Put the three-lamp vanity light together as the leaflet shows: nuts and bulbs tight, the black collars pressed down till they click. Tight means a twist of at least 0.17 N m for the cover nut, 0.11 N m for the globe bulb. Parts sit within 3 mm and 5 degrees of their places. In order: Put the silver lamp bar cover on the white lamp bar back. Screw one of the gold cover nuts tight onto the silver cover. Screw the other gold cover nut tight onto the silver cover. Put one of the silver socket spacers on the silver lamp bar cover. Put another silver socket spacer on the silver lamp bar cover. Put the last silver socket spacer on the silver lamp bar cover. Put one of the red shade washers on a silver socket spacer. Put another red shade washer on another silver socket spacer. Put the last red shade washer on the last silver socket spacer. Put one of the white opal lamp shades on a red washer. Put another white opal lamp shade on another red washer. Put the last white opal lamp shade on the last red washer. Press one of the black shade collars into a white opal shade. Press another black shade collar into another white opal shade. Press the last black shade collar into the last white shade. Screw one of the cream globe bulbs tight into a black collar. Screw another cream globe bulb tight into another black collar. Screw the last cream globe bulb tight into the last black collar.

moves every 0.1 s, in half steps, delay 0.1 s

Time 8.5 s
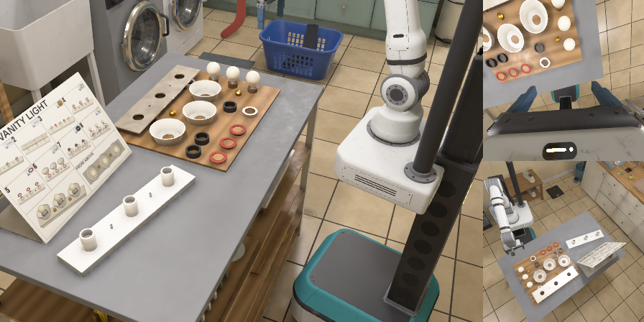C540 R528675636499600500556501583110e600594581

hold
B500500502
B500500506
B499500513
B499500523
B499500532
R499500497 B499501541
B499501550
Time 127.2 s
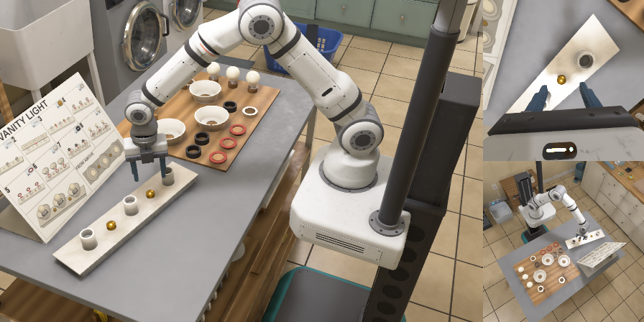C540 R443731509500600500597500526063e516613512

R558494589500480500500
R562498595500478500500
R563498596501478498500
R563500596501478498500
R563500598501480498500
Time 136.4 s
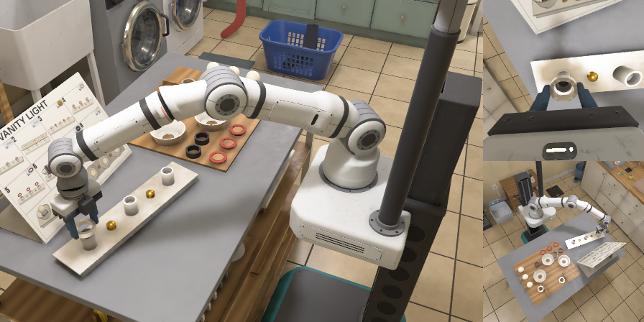C540 R407734459500600500558500581052e492649485

hold
hold
R500502500
R501506498
R503510499
R503512499
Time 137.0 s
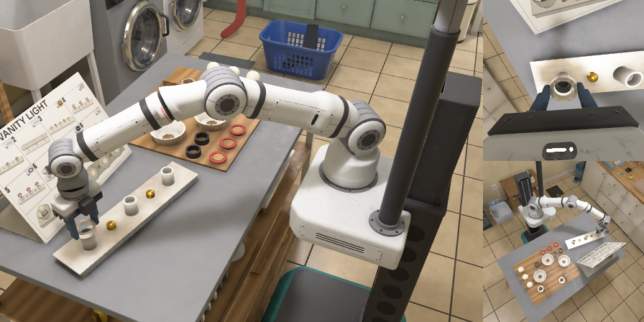C540 R408735459500600500558500581052e492649485

R503512499
R501512498
R500510500
R500510500
R500510500
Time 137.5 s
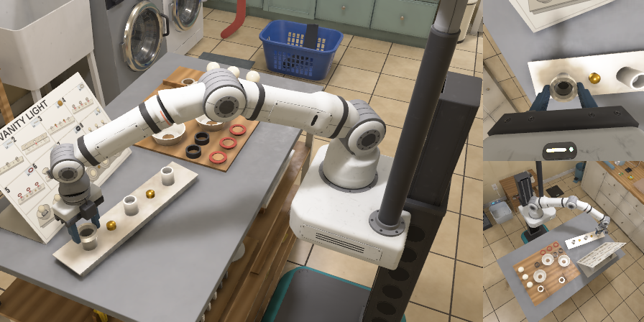C540 R408738459500600500558500581052e492650485

R500512500
R500512500
R502512501
R500510500
R500510500
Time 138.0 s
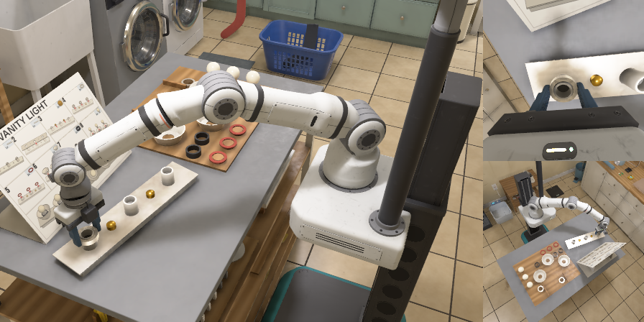C540 R408741458500600500558500581052e491651485

R500512500
R502512501
R500510500
R500510500
R500512500
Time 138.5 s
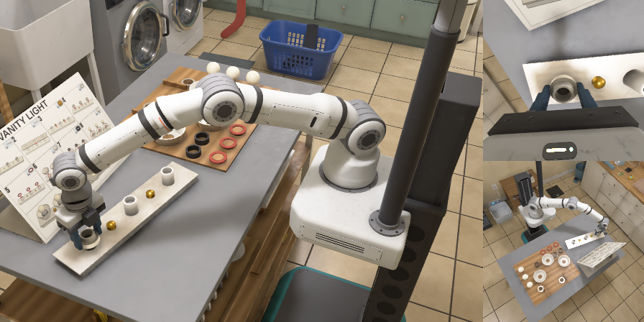C540 R408744458500600500558500581052e491653485

R500512500
R500510500
R500510500
R502512501
R502510501
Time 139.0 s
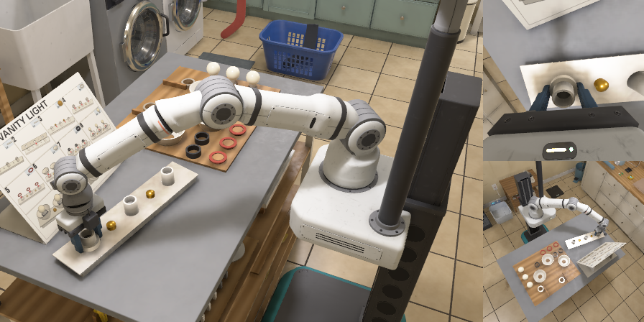C540 R408747458500600500558500581052e490655484

hold
hold
R500500500500500500500
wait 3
R500500500500500500511
hold
hold
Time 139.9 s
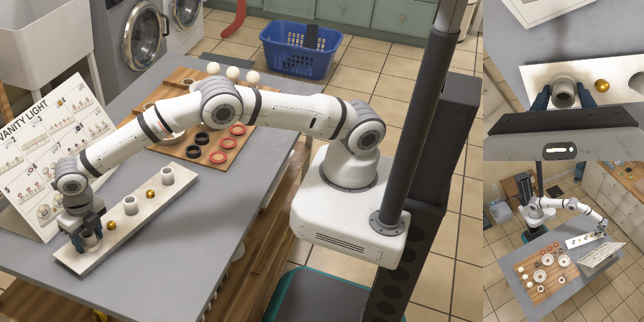C540 R408748458500600499558501581062e490654485

hold
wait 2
R500484500
R500468500
R500444500
R502432501
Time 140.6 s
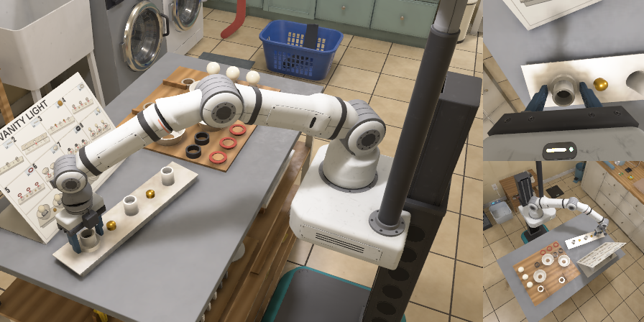C540 R408744459500600499558501581063e491652485

R500432504500502500500
R505448513501504498500
R510466536501506498500
R515478562502508501500
R522486590501510503500
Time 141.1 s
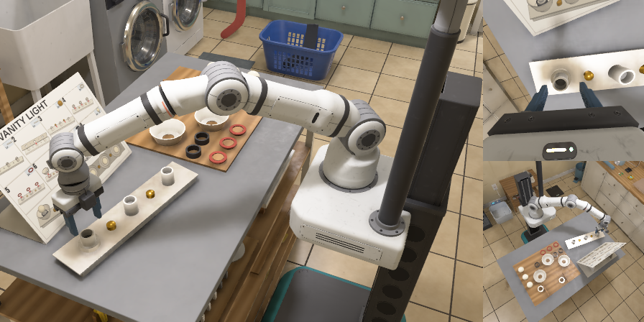C540 R409730463500600500561500579063e495642489

R527492603500510500500
R528496610500510500500
R527498612502510501500
R527498612502510501500
R528498610502510501500
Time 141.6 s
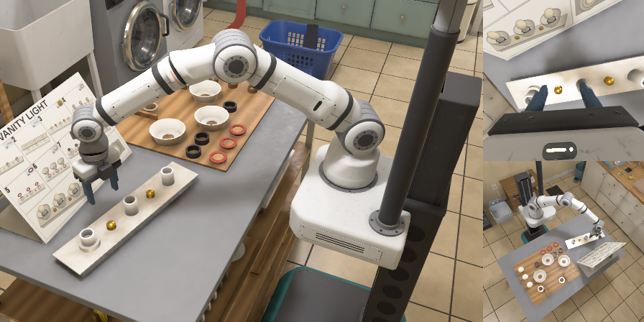C540 R416729493498600500568501573063e500630503

R528500610502510501500
R530500611502508501500
R529500613501508498500
R527498612501510498500
R527500612502510501500
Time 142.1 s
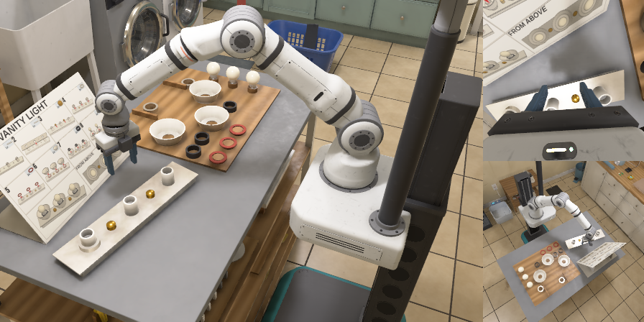C540 R423729519498600501573501568063e504624517

R528500610502510501500
R530498611502510501500
R527498612502510501500
R527500612502510501500
R525500613502510501500
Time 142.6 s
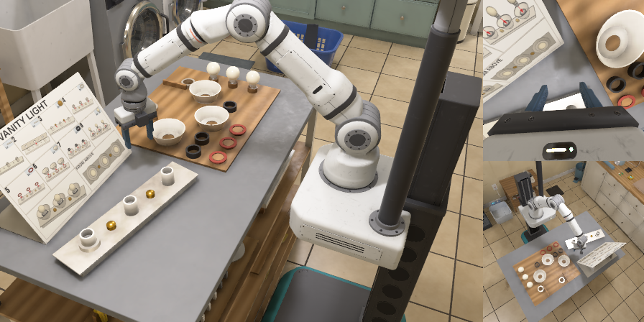C540 R431729550497600502580501560063e509622530

R520500613502510501500
R516500613502510501500
R511500613503510499500
R504500614503510499500
R496500613502510501500
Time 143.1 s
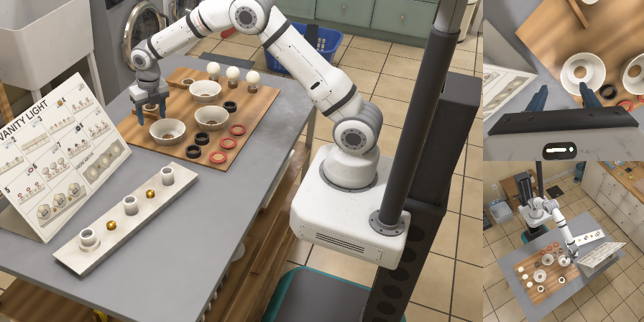C540 R434729576497600503584500554063e510626544

R489500614502510501500
R479500612502510501500
R471504610502510501500
R464514607502512501500
R464526600502512501500
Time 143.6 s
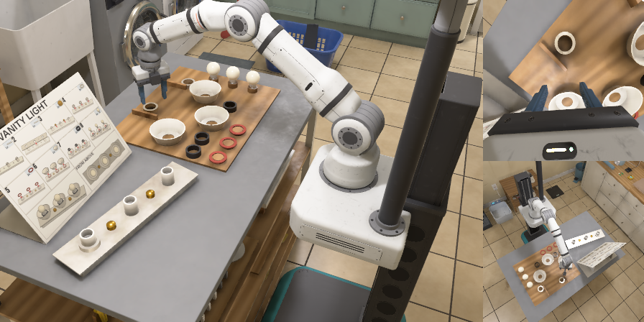C540 R428730607497600504589500545063e505643559

R470548579502512501500
R478562556504510502500
R487560532504508502500
R494544513
R498522504
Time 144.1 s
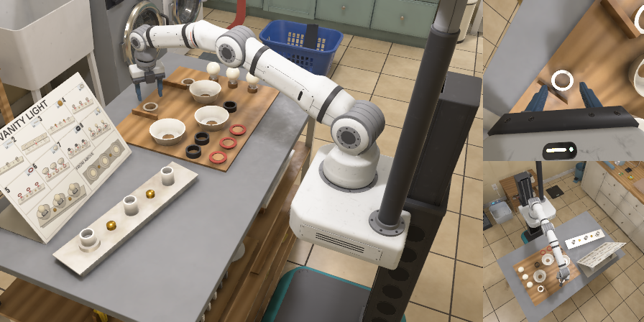C540 R423742620498600506592500538063e500664567

R500508500
hold
hold
hold
hold
hold
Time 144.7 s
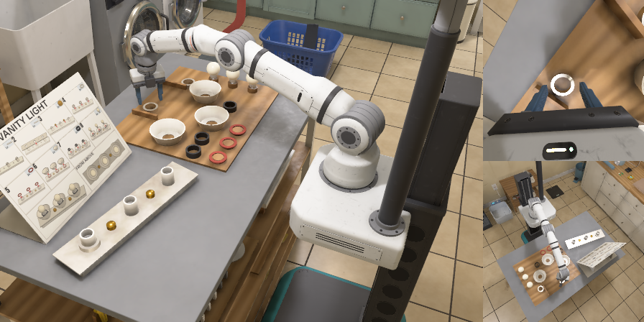C540 R423744621497600506592500538063e500665567

R499510497
R499520497
R499528497
R499526497
R499526497
R501522498
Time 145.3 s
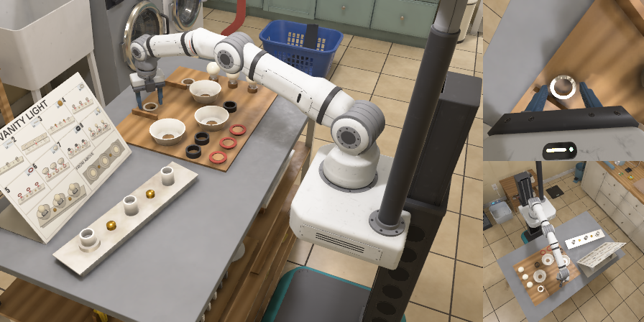C540 R423750620497600506592500538063e499668567

R500514500
hold
hold
R500498500500502500479
hold
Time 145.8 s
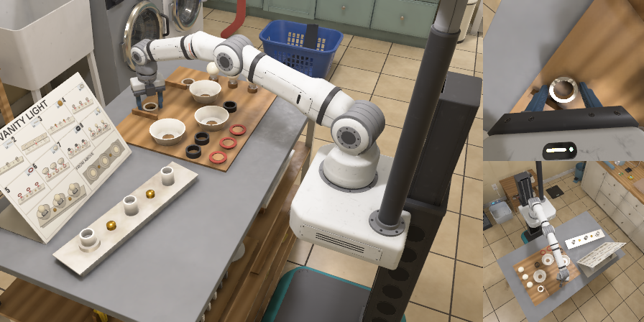C540 R423752620497600506593500538063e499669567

hold
hold
hold
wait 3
R500484500
R500466500
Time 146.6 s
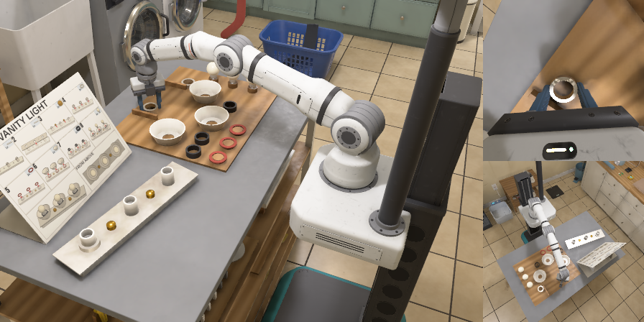C540 R423752620497600506593500537052e499668567

R500438500
R502420496
R504418486
R509430467
R514448436500498500500
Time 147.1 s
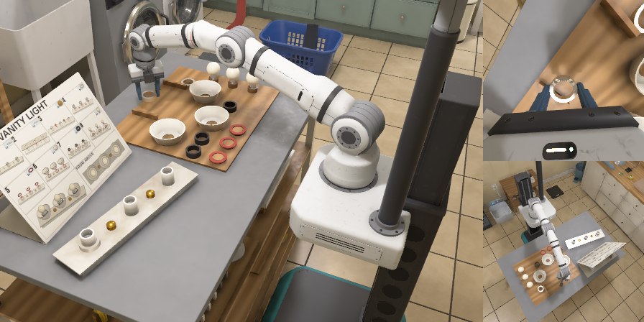C540 R423735618497600506593500537052e501656564

R518464409
R521480393
R525490390
R523498389
R521498388
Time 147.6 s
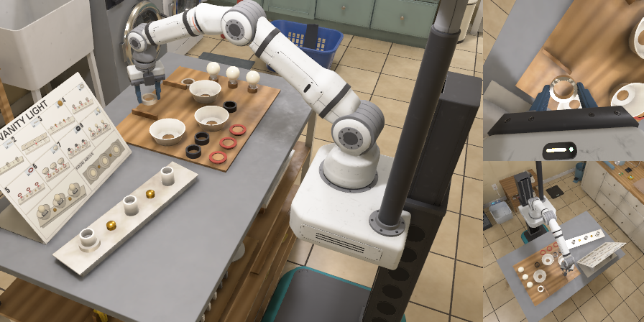C540 R429729591497600507592500538052e506633550

R517498387
R516498386498498499500
R511498386
R509500387
R507500386
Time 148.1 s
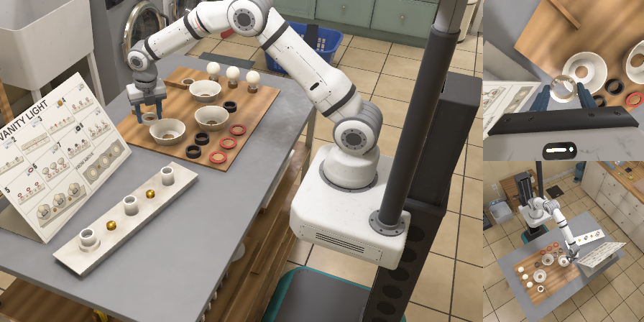C540 R432729562497600506592500539052e509622535

R505498385
R500498385
R498498386
R496500386
R493498387
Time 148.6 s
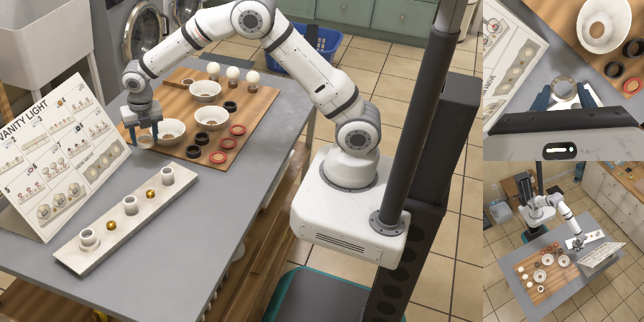C540 R432729536497600506592500539052e510618521

R493500387
R491500386
R491500386500498500500
R493502387
R494506395
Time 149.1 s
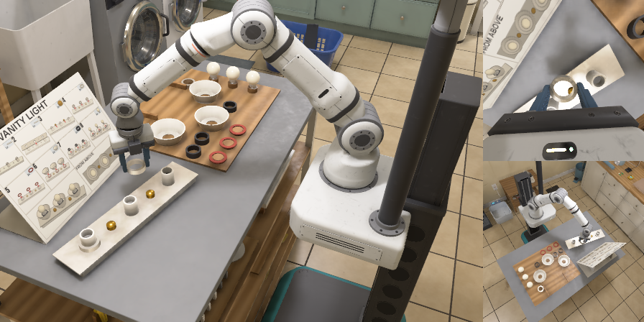C540 R430729504497600507592500540052e509619507

R495512407
R495520434
R497524459
R499516484
hold
